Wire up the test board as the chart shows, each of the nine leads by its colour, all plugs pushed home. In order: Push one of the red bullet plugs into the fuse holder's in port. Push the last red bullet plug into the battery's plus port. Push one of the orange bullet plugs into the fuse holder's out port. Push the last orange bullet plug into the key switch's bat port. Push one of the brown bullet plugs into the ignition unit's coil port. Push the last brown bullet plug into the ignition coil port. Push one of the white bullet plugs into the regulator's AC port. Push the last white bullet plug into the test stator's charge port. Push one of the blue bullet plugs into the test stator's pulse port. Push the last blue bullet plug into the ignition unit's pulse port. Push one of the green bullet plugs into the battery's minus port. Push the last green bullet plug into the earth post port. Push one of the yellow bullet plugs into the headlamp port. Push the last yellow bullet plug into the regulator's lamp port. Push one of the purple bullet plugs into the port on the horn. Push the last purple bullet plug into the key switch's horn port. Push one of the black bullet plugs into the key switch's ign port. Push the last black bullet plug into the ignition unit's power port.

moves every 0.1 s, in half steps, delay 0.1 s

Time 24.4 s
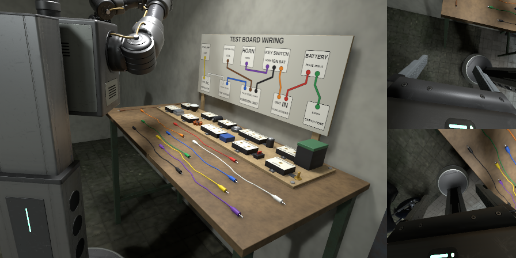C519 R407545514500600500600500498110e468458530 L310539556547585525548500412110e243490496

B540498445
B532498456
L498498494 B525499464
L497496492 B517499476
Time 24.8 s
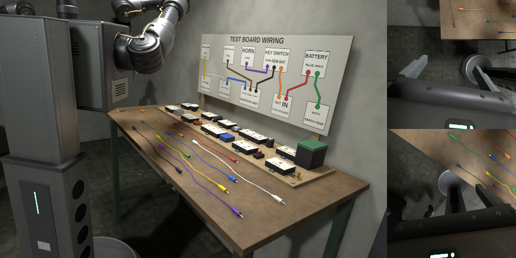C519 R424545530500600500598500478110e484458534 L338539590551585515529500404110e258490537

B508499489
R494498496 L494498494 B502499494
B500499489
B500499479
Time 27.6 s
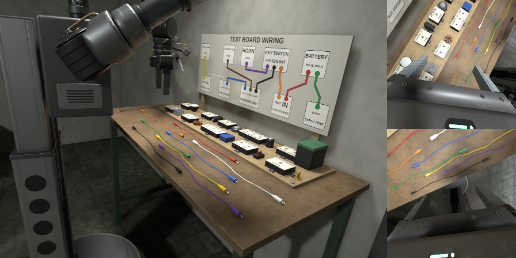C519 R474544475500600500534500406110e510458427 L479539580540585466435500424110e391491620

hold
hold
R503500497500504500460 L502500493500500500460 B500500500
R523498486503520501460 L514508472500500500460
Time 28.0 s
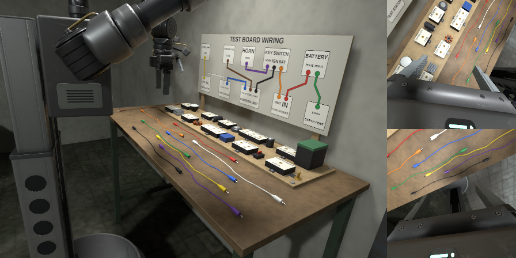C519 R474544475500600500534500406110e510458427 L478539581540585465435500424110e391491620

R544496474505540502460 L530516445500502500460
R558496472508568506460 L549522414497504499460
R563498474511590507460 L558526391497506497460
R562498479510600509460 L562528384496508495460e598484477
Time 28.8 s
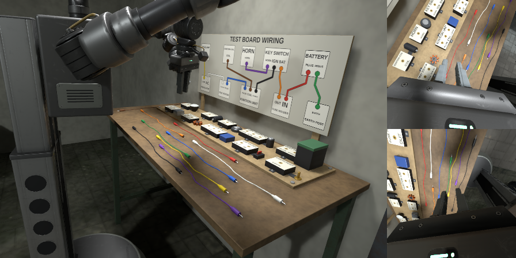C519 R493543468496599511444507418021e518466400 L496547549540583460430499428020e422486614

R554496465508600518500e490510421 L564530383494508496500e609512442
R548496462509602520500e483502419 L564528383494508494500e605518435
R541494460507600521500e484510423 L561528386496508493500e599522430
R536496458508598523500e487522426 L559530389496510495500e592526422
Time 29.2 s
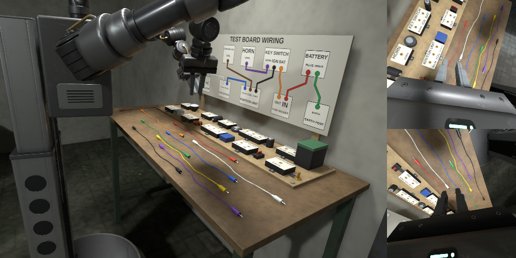C519 R506542460495597522401498487020e517469384 L511555522539580454425499434020e445489602

R536496458507600525500e486528427 L562530386494510496500e591528420
R536498456507598527500e483528432 L562528386494508496500e581530415
R532498457508598529500e479528433 L562530386496508495500e577534410
R528496457508598531500e477528434 L562530386496508493500e569536405
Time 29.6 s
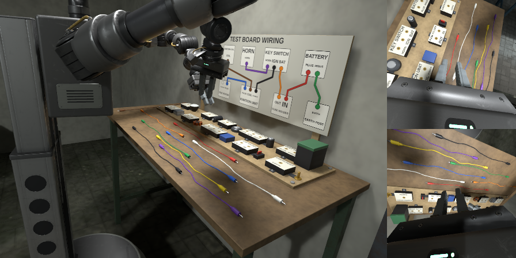C519 R513542453496596529414482548020e514475369 L522560501538577449421499438020e464494585

R524496458508596531500e477526440 L561530388496508493500e557536402
R522496459507596533500e474526443 L560540391494508496500e555544401
R520496459508596535500e473526446 L556552397494508496500e545552402
R516496461510596537500e472528448 L546572417496506495500
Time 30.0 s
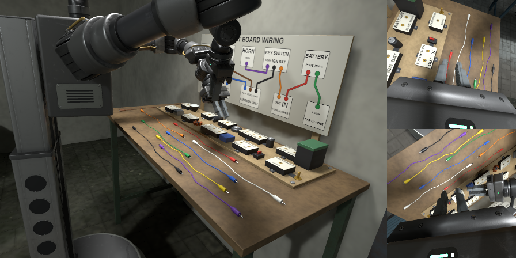C519 R519541442498592538481462591020e509480355 L537568474537574444417499444020e478502564

R515496463511596539500e471524451 L534584440499504496500
R513496464510594541500 L521578463
R514494466510594541500 L511562483
R516496467512594542500 L505542496499500498500
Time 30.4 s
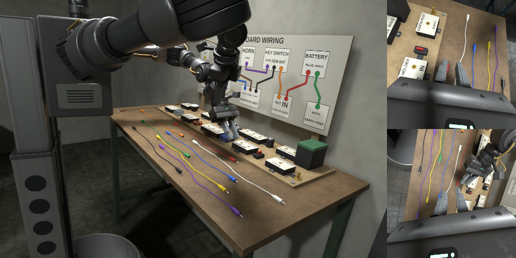C519 R523540435501590544545460580020e503486345 L544582461536573441415499447020e483515549

R521496468512590542500 L503526501
R527496468513588544500 L501514502
R533496466514586542500e477518476 L501508502
R538496462511568532500e478512478
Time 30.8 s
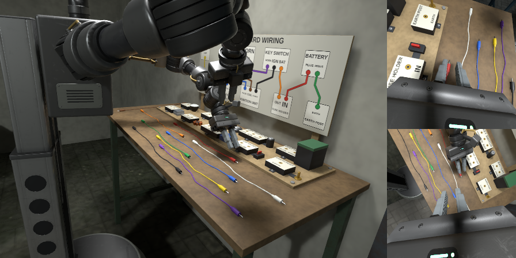C519 R528539427506586550596482520020e498491337 L545591460536572441415500447020e483520548

R540496461508548523500e484510484
R526496476504524511500e494504494 L500498500
R510498492
hold
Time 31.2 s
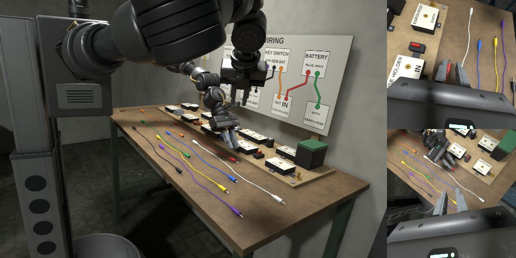C519 R535539420509585552598500482020e494493334 L545591460536572441415500447020e483520548

hold
R500500500
R500500500
L500510500
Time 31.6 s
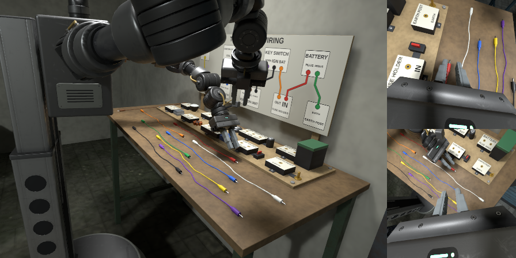C519 R535539420510585552598500482020e495493334 L545591460536572441415500447020e483520548

L499530503
L499542503
L499540503
L499532503
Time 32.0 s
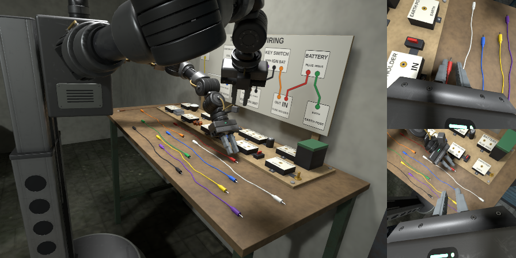C519 R535539420510585552598500482020e494493334 L545597460536572441415500447020e483524547

L498526501
L500516500
L500510500
hold
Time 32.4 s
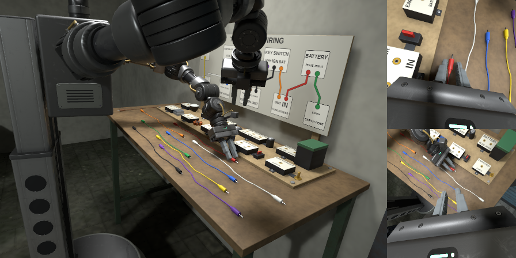C519 R535539420510585552598500482020e495493334 L545602460536572441415500447020e482528546

L500502500
hold
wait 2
L500498500499500498480
hold
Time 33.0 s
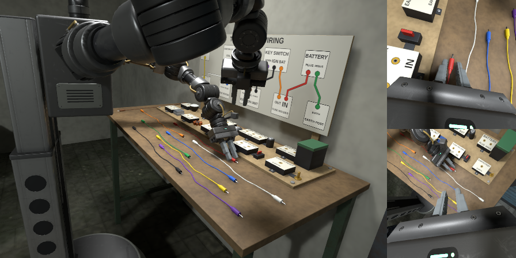C519 R535539420510585552598500482020e495493334 L545603460536572441415500447020e482529546

L498500501500500500500
hold
hold
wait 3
L500470500504502499500e504470501
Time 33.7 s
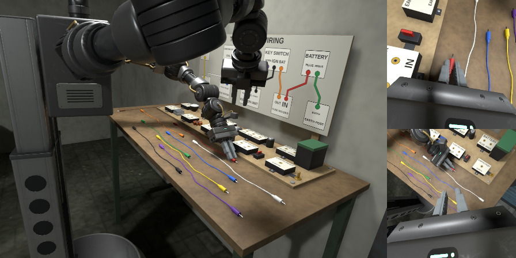C519 R535539420510585552598500482020e495493334 L545603460537572441415500447011e482529546

L501444502509508495500e510444499
L501442502520524485500e509428490
L501456502532540476500e509422471
L503464503541546471500
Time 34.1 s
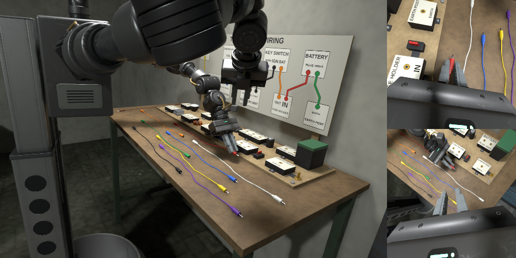C519 R535539420510585552598500482020e495494334 L545594460536574443411508454011e484519546

L506468504544548468500
L506470506542548469500
L508472510542548469500
L510472511542548469500
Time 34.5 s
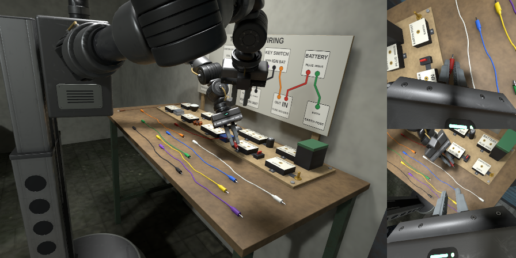C519 R535539420510585552598500482020e495494334 L546587461535582455407536493011e485504537

L510474511543546471500e495454460
L513476513543546471500e497474472
L515478514542548469500e498486482
L517480518542548469500e499492490
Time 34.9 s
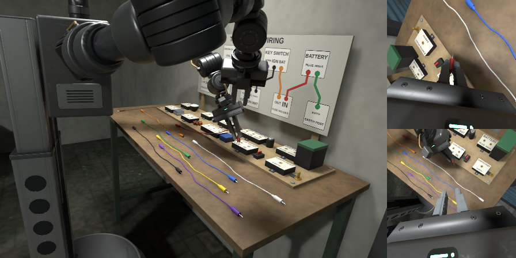C519 R535539420510585552598500482020e495493334 L548582464540586468422550538011e484494529

L517482519540546469500e499498498
L518486521542548469500e499498498
L520488521542548469500e499498503
L520488521542546469500e499498504
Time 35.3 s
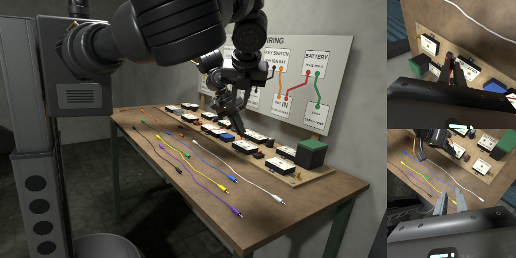C519 R535539420510585552598500482020e495494334 L551578467549584477449548571011e484493528

L520490523542548469500e501498504
L520494523542548469500e499498511
L522496522540546469500e501506516
L525504525539544472500e503520527
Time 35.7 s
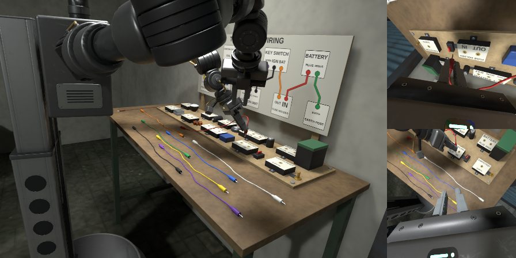C519 R535539420510585552598500482020e495493334 L556576472562577484493525597011e484493529

L526516527536540475500e504532530
L520532523520524485500e507546527
L513542514506510494500
L506536506
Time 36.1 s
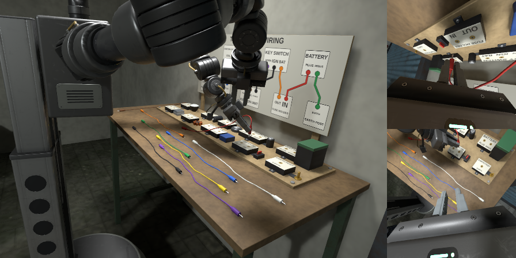C519 R535539420510585552598500482020e495494334 L561578477569570485521501598011e485499535

L501524502
L498514501
L498508501
L500502500
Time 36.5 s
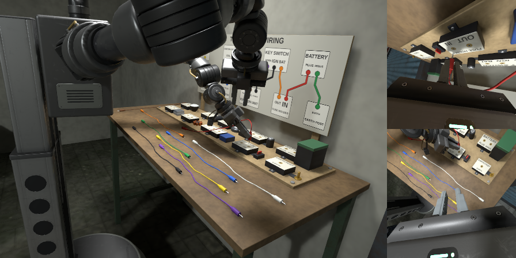C519 R535539420510585552598500482020e495493334 L562585478570570484523500597011e485504535

hold
hold
L499508498
L502516499501500497500e504522499
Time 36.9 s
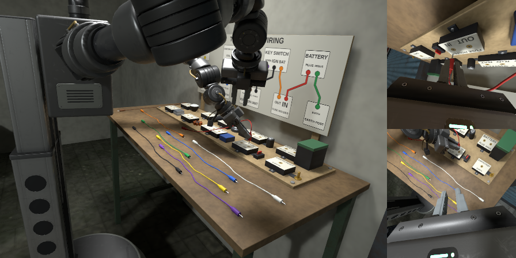C519 R535539420510585552598500482020e495493334 L562586478570570484523500597011e485504535

L502520499e503530503
L501520502e503530508
L501518502
L498524501
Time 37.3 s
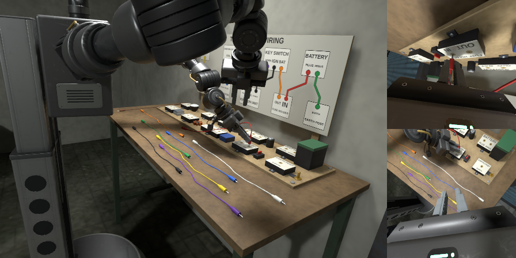C519 R535539420510585552598500482020e495493334 L562589478571569484523499597011e485509536

L500526500
L500526500
L500526500
L500526500
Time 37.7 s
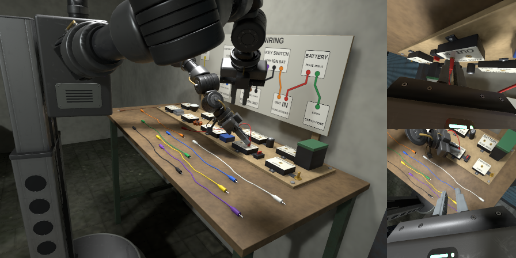C519 R535538420510585552598500482020e495493334 L562592478572568484522499597011e485512536

L500514500
L500508500
L500506500
hold
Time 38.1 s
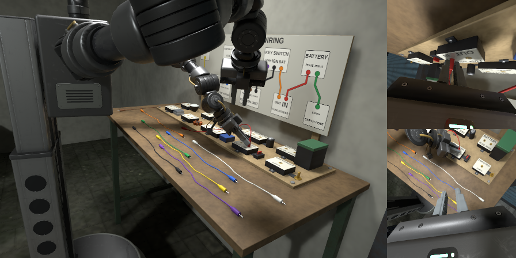C519 R535539420510585552598500482020e495494334 L562592478572568484522499597011e485512536

hold
L500506500501500502510
L500506500501500502509
hold
hold
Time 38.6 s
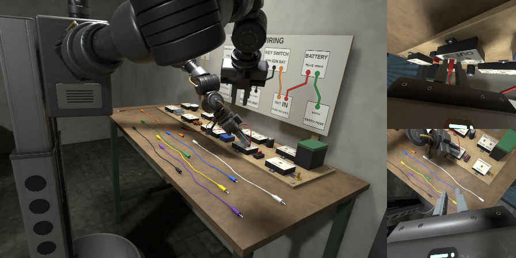C519 R535539420510585552598500482020e495493334 L562593478571568484523499597021e485513536

R498500505 L494494502
R491506529500498500500 L477472506
R481514557501494502500 L455448511498498501500
R471522588503488501500 L438422517491488505500
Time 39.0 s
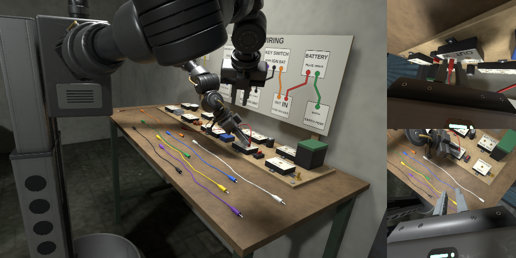C519 R535539421510585552598500482020e496493335 L562592478571569484523499597020e485511537

R466528611504480501500e553490556 L429404520482474510500e488428538
R462532619507474502500e559490569 L429400526472460516500e486430532
R462532617507470502500 L431410534463450521500e484436533
R462532619507470502500 L434428554459444522500e480448547
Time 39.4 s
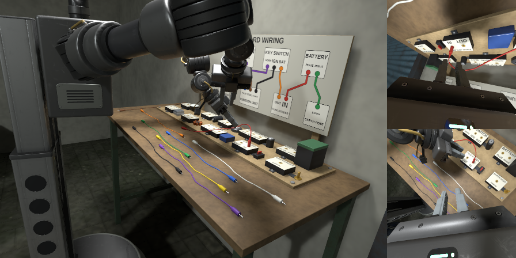C519 R529544440503584554600501493020e506491346 L548575481570570486510509599020e483497546

R461532621507470502500 L434444573459442522500e476464565
R461530621507470502500 L437460589459444522500e470476580
R461530621507470502500 L440470597459444522500e463480589
R462530619507470502500 L441476598459444522500e451470593
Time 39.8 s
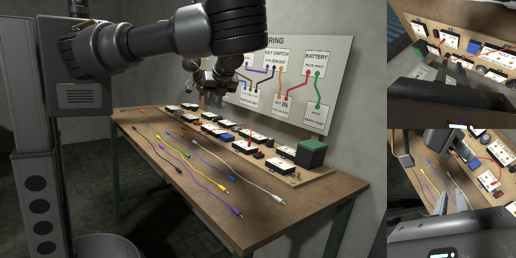C519 R520552468487581557598503518020e519492366 L533560495562578491464539585020e477489559

R464530618507470502500 L440476597460444524500e441462592
R464530618507470502500 L438474597460442524500e432470599
R464530618507470502500 L436474598459442522500e427488601
R462530619507470502500 L437476600457444523500e415500605
